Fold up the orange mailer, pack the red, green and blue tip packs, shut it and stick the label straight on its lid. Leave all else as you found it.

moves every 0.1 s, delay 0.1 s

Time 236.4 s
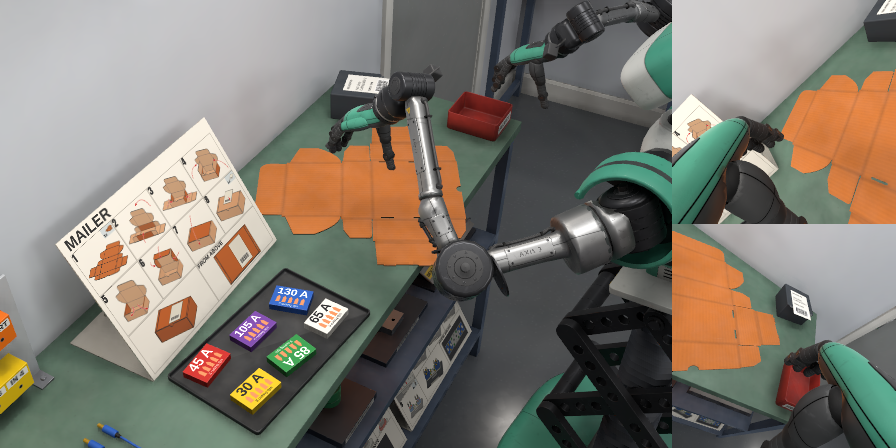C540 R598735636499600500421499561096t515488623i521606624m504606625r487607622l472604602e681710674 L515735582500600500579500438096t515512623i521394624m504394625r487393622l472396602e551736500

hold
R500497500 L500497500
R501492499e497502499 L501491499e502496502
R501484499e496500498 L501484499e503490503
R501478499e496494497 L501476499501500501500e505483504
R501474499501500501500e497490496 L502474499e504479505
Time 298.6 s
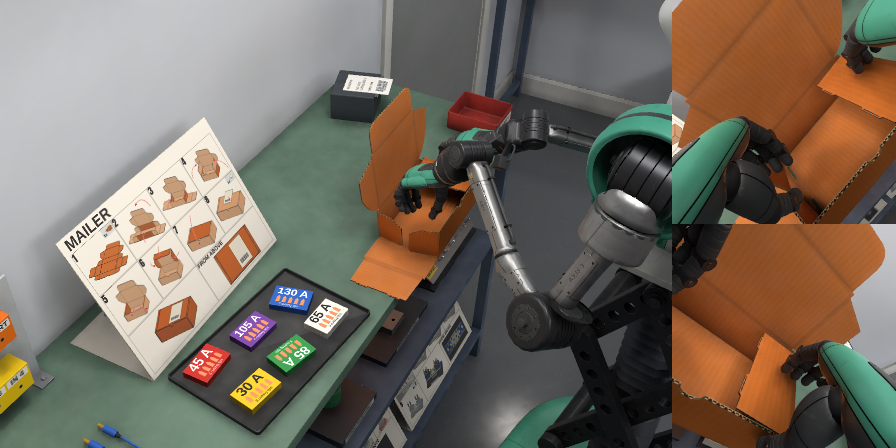C540 R566770612486597520418478552075t515502624i521592625m504592625r488592622l472593608e676750593 L544765576500600500570500428026t515474624i521433625m504433625r487432622l472430609e583747482

L476501452509490495500
Ri500494501 L473501446511488494500
L468506457509489492500
L459513476504490489500
L450520494500491487500
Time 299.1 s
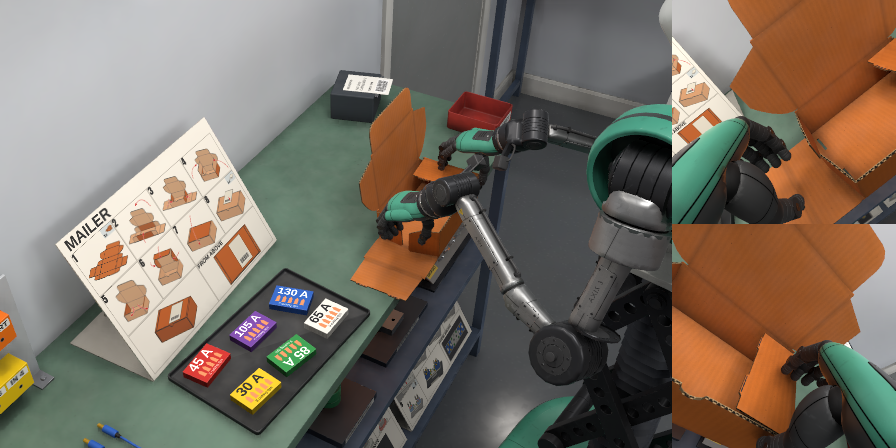C540 R566770611486597520418478552074t515502624i520591625m504592625r488592622l472593608e676750593 L536765557506599513579504439039t515480624i521426625m504426625r487425622l472423609e589745464

Rm501497501 L446524504499491486500
Rm501497501 L455526506499493489500
Ri501495500 L471528506499496494500
Ri501496500 L486526505
L495521504
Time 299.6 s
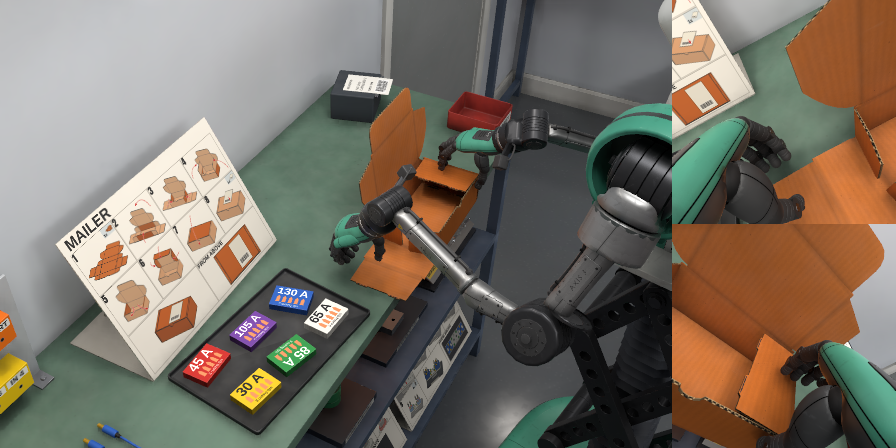C540 R566769612486597520418478552073t515502624i521590626m504591626r488592622l472593608e676750593 L513777555525596516586486450040t515480624i521426625m504426625r487425622l472423609e579744474

L500514501
L503510499
Ri501496501 L506506498
L509503497
Ri501497500 L512502494
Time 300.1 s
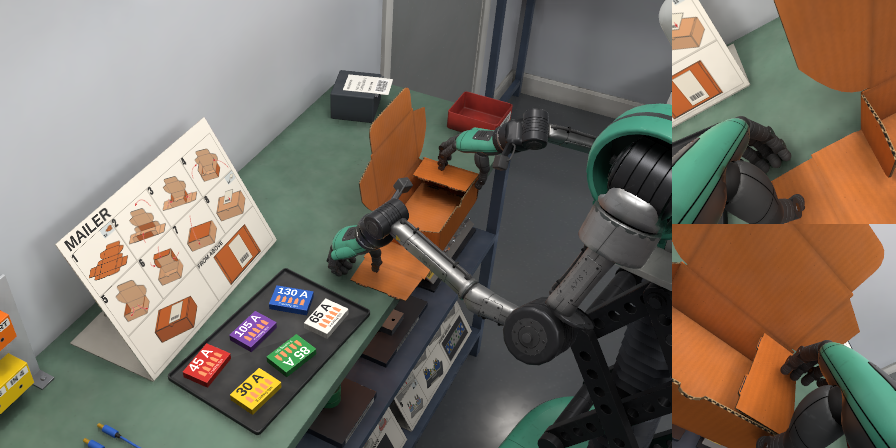C540 R566770612486597520418478552074t515502624i521590625m504591626r488592622l472593608e676750593 L513784555524596516586487451040t515480624i521426625m504426625r487425622l472423609e580745474

Rm500498500 L514502493
L512493494
L508476497
L502470499m500502500
L499481501
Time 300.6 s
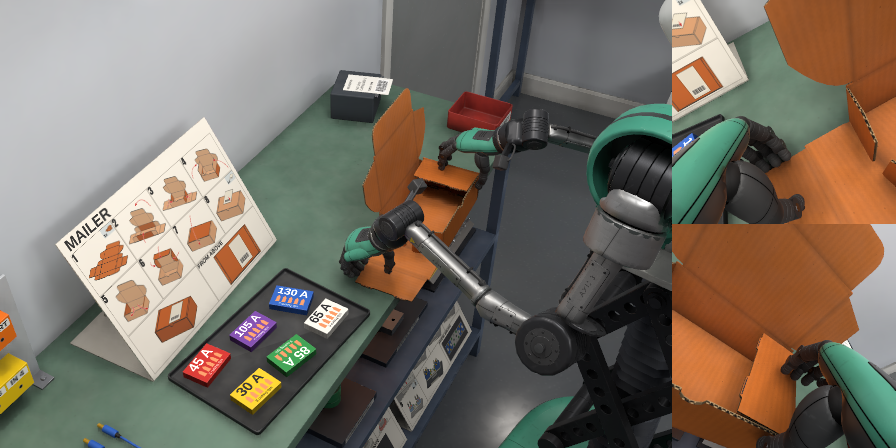C540 R567770612486597519418478552074t515502624i521591625m504592625r488592622l472593608e676750593 L519782552524596516586487451040t515480624i521426625m504425625r487425622l472423609e584745470

Ri500497501
hold
Rm500497501
L501501497502500500500t500503500i500497500m500497500r500497500l500497500
Ri501498501 L513504480513500500500t500506500i500494500m500494500r500494500l500494500
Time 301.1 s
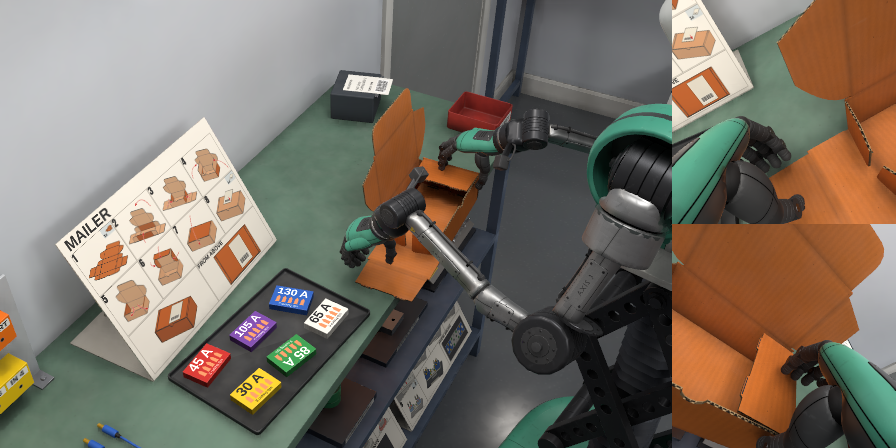C540 R567770612486597519418478552074t515502624i521591625m504592625r488592622l472593608e676750593 L519775552524596516586487451040t515481624i521426625m504426625r487425622l472423609e583745470

Ri501498501 L525507459525499500500m500494500r500495500e562501451
L533509445532499500500e580494444
L533508443534498500500e580486454
Rm501497500 L529512449533496499500e570485472
Rm501496500 L523517457532493496500e558493495
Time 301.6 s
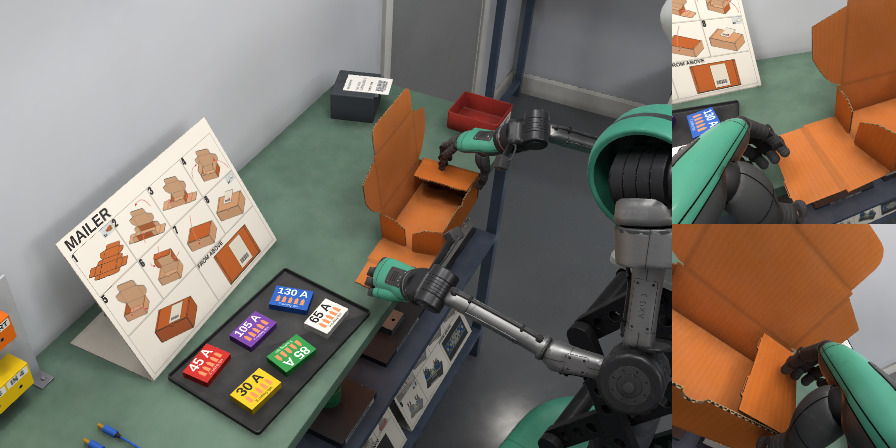C540 R567770611486597519418478552075t515502624i521591626m504593626r488592622l472593608e676750593 L533777532523579556587510451052t515486624i521420625m504420625r487420622l472417609e610743450

L515525470531491492500e539501511
Rm501495500 L509531482530490489500e519506516
Ri501498500 L505537494528489487500e503509518
Rm500495499 L504539502525490487500e495512520
L505530513517493490500e494510516
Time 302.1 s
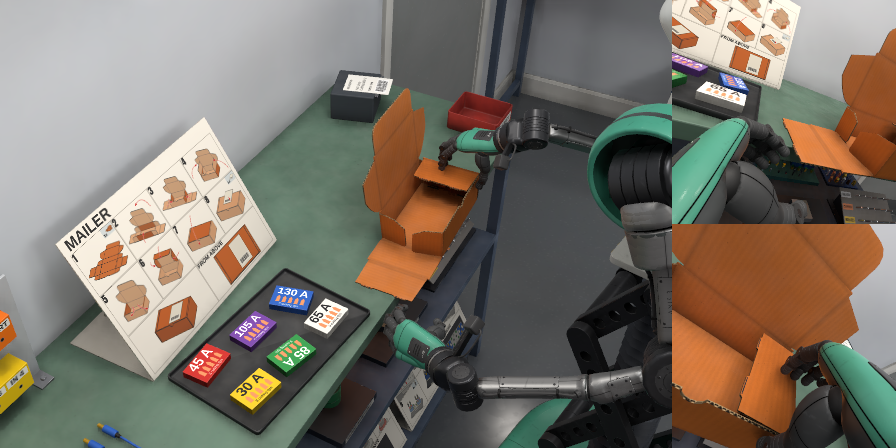C540 R567770612486597519418478552074t515502624i521591626m504592626r488592622l472593608e676750593 L539790522519538591595516474052t515486624i521420625m504420625r487420622l472417609e626743453

L506518522509496494500e496505509
Ri502499500 L508508528e498500500
L509502528e501499498
Rm500498501 L508492520499500500500
L503482511498500501500
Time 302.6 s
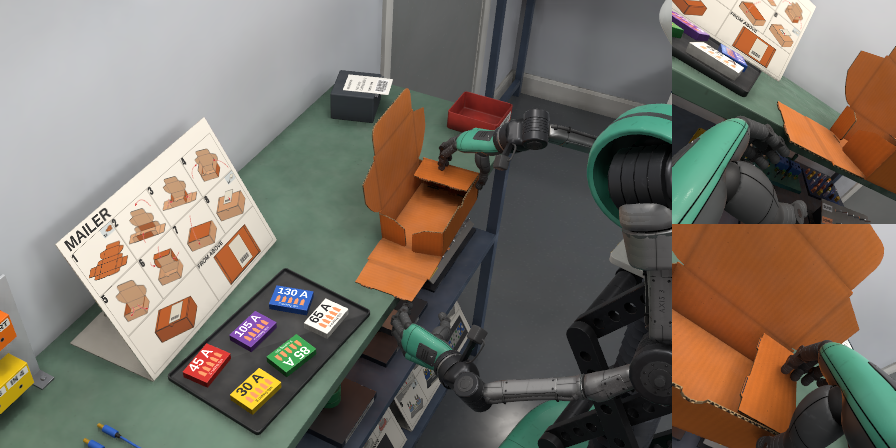C540 R567770612486597519418478552074t515502624i521591625m504590624r488592622l472593608e676750593 L543795533516525595597512480052t515486624i521420625m504420625r487420622l472417609e624745457

L499472506491503505500
Rm500499501 L496466506484506508500
L496461508479509511500
L496461511478511513500e453462447
Rt500501500m500499502 L497463515478514514500e440457454
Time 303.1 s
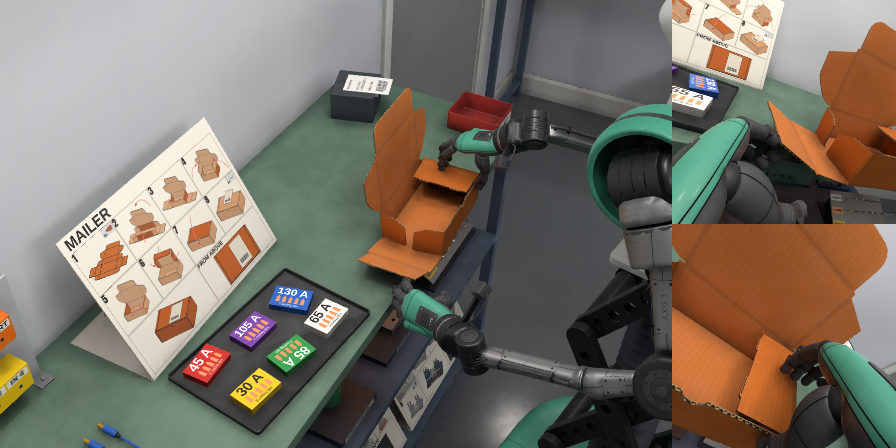C540 R567770611487597519417478552074t515501624i522591625m504591624r488592622l472593608e676750593 L543781536520548585593517469052t515486624i521420625m504420625r487420622l472417609e621737443

L498466518479515514500e433456467
L500468523480516516500e445470485
Rt500503500 L501471527481517519500i501499500
Rt501504501i499499501 L500475529483517522500
Rm500499503 L500479530485517523500
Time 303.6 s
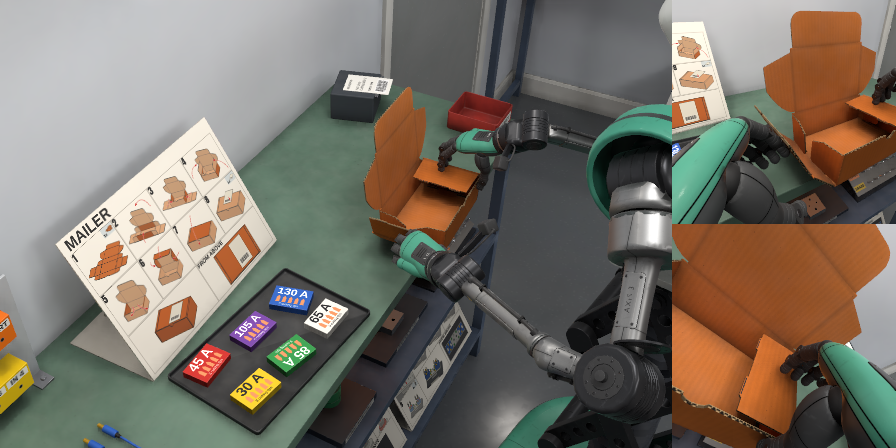C540 R567770611487597519417478552076t515500624i522591625m504591624r488592622l472593608e676750593 L544766545521580557574525438052t515487624i521420625m504420625r487420622l472417609e595722430

Rt501504501 L500484531489520523500
L499489531494524522500
Rt500504500m500499502 L499495528498526521500i500498501
Ri500500499 L498500526501526520500
L499503525503526519500e470490517
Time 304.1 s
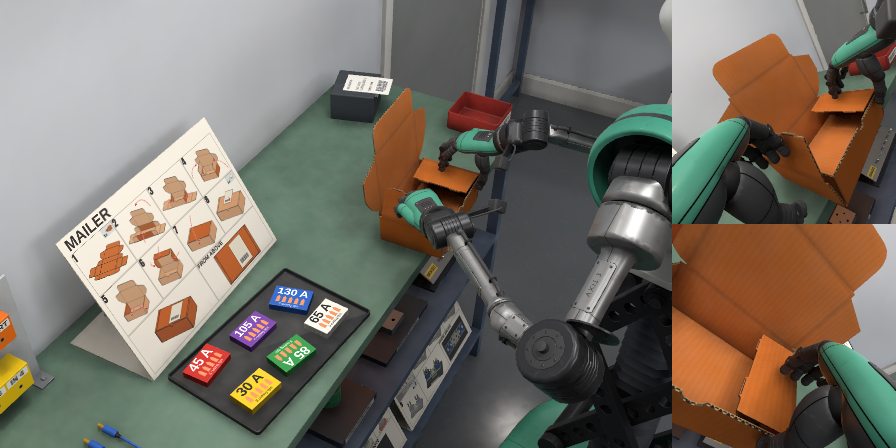C540 R567770611487597520417478552074t515502625i521590626m504591625r488592622l472593608e676750593 L544760559505591541532538413052t515487624i521420626m504420625r487420622l472417609e576719438

Ri500501499m500500502 L498507524505527518500e481503520
Rt500503500 L496513522506527512500e491520527
Rm501500502 L493518522505528505500
L491519521503526501500
L493513515501518501500i500497499
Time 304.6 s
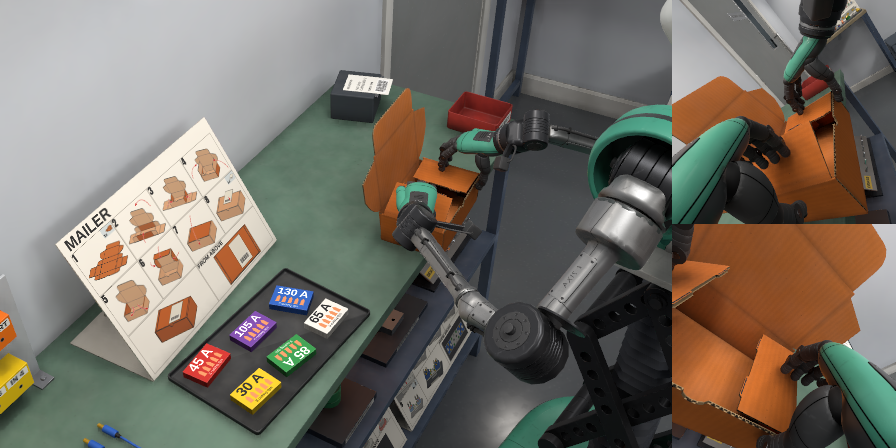C540 R567770611486597520417478552073t515503624i521591625m503591626r488592622l472593608e676750593 L543764569504589546486546413052t515487624i521420626m504420625r487420622l472417609e567723449

Rm501500501 L496507507
hold
Rt499503500 Li500499500
R499500501500500500500 L499500501500500500500
Rt499502500
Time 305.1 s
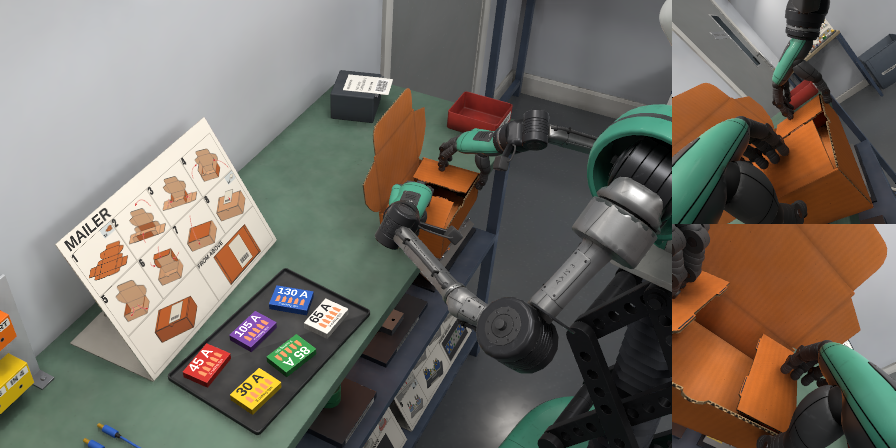C540 R567770611487597520417478552073t515503624i521591625m504592625r488592622l472593608e676750593 L542767572511588546472547417053t515487624i521418625m504420625r487420622l472417609e566728458

Li500501500
Rt500500501m500499500
L500501500
R500503499m499499499 L499502501i500502500
R502508499497500496500t501500500i499499501 L498505503498503500500
